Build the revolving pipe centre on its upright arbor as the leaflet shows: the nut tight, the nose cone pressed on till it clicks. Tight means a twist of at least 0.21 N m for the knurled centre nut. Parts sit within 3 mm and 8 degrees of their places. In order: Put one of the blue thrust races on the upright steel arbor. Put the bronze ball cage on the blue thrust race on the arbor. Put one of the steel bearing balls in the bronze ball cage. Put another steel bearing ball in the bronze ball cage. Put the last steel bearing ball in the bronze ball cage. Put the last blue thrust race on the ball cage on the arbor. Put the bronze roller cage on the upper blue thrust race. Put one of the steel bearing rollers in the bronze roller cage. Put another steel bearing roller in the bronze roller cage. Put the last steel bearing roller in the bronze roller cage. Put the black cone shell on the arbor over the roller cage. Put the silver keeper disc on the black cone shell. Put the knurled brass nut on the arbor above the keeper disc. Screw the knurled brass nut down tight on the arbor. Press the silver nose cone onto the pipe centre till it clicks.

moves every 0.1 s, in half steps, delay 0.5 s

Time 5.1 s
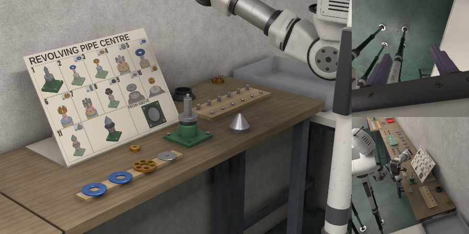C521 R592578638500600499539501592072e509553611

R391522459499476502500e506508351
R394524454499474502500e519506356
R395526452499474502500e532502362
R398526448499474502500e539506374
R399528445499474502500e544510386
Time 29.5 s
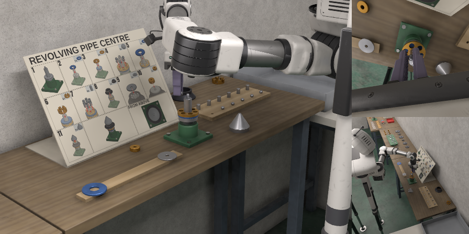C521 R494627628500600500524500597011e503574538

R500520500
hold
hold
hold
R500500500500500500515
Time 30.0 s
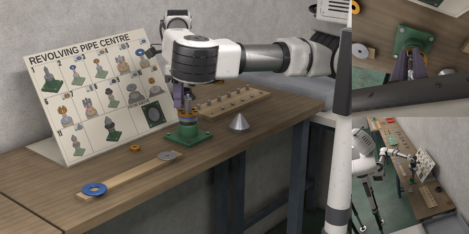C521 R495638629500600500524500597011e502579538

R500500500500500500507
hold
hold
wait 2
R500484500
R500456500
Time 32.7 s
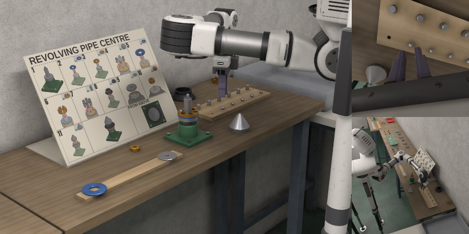C521 R529646674500600499524501597018e496578591

R504516499501502498504
R509532498
R509540498500500500500
R504536499
R502526499
R501514498
R500506500
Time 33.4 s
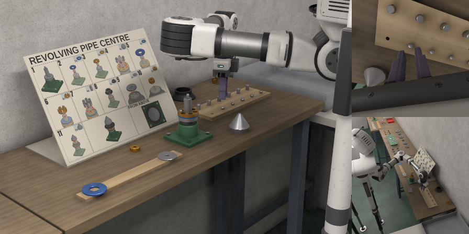C521 R530649674501600500525500597020e495581591

hold
hold
hold
R500498500500500500486
hold
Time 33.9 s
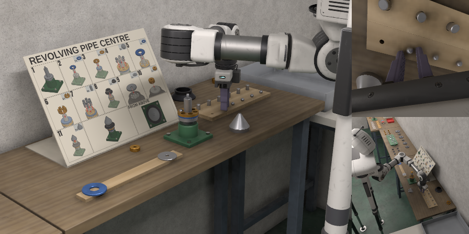C521 R531656674500600500524500597022e495583591

hold
hold
hold
hold
R499484498
R497456497
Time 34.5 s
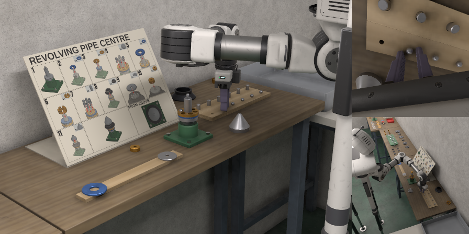C521 R531656674500600500524500597019e495583591

R491428485e498472477
R484412465e496460451
R472410441e498454429
R464420424e499460409
R459436413
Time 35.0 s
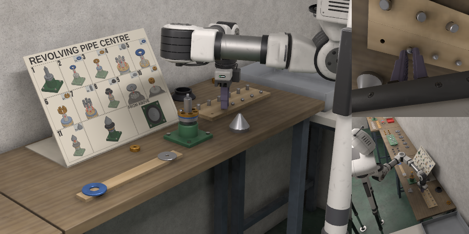C521 R530652674500600500524500597011e495581591

R454448405
R454458399
R453466397
R451476396
R450486398
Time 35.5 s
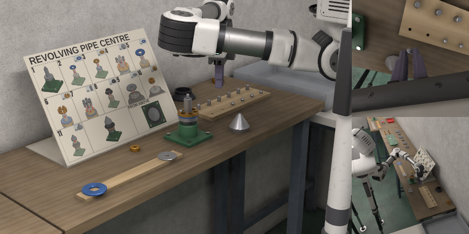C521 R523631658500600500524500597011e495572571

R460502415
R476522448
R490528477
hold
R498504499
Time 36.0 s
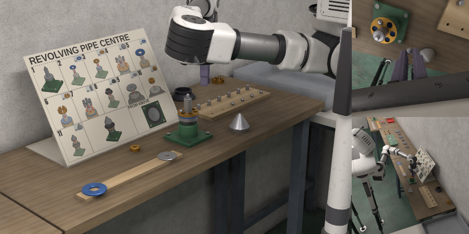C521 R511624632500600500525500597011e502570542

hold
hold
hold
R502522501
R502542501
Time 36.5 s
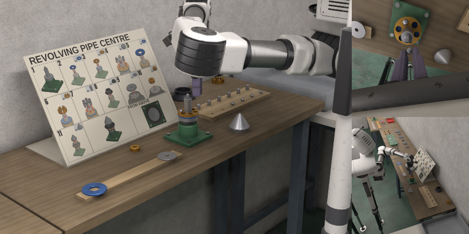C521 R507627625500600500525500597011e505573534

R502552501
R500548500
R500536500
R502520501
hold
R500502500
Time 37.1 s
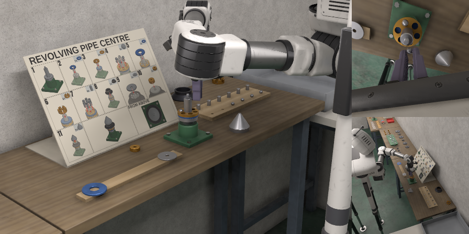C521 R507633625500600500524500597011e504576534

hold
hold
R500500500500500500514
R500500500500500500507
hold
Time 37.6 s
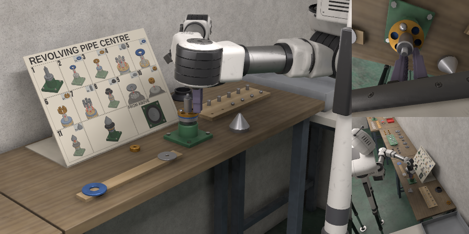C521 R507639625500600500524500597011e504579534

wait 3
R500494500
R500470500
R501442502500498500500
R508428517502492501500
R518432536500482500500
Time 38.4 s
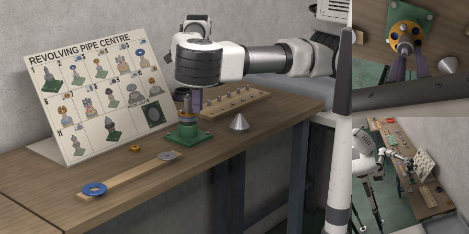C521 R507639625500600500524500597018e504579534

R529456561500470500500
R539484580500464500500
R545502588500460500500
R545508588500460500500
R544512586500460500500
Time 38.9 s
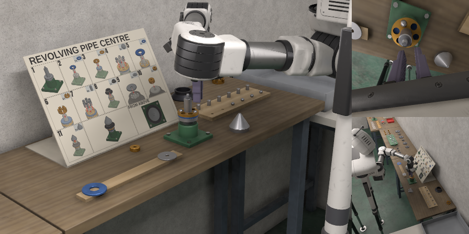C521 R509628627500600500521500598018e503572538

R543516588502460499500
R544522586502458499500
R544526586502458501500
R542532583500460500500
R541538581500460500500
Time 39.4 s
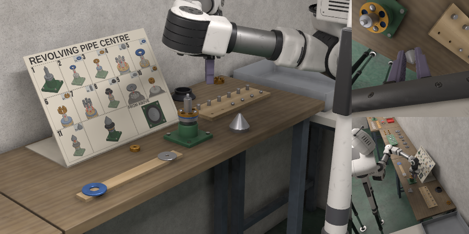C521 R518625646500600499491501600018e498566557

R537550574502460501500
R533558564502460501500
R522562543502466501500
R512558524502474499500
R504538509502486501500
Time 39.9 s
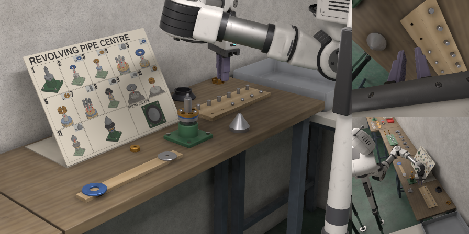C521 R530632670500600499453501588018e497566588

R501518502500494500500
hold
hold
hold
R500516500500500500504
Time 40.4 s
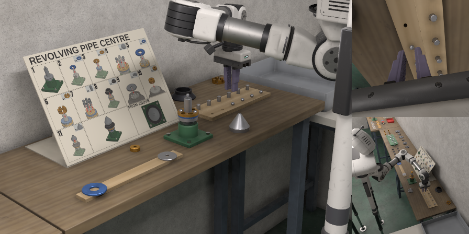C521 R536646682500600500429500570018e499572601

R500532500
R500540500
R500538500
R501526498
R500514500
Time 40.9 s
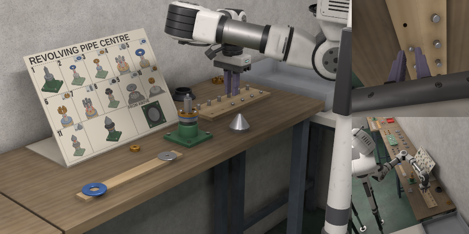C521 R536647682500600500428500569018e499572601

R500504500
hold
hold
R500500500500500500486
hold
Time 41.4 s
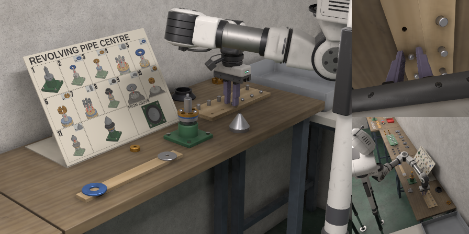C521 R536656682500600500428500569022e499576602

hold
hold
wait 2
R501484498500498500500
R499456498500492500500
R489428485502482501500
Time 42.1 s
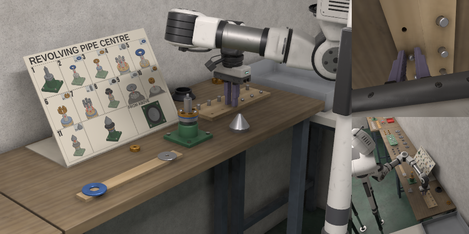C521 R536656682500600500428500569011e499576602

R479414463500470500500
R468416442500462500500
R461428428500460500500
R454440416498460499500
R451450411499458498500
R448460406501458498500
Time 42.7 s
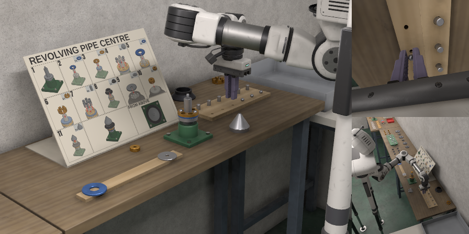C521 R535646680499600501422499563011e498569596

R449466404500460500500
R449472402498460499500
R447478401498460499500
R445484401498460499500
R445488401498460499500e532520395
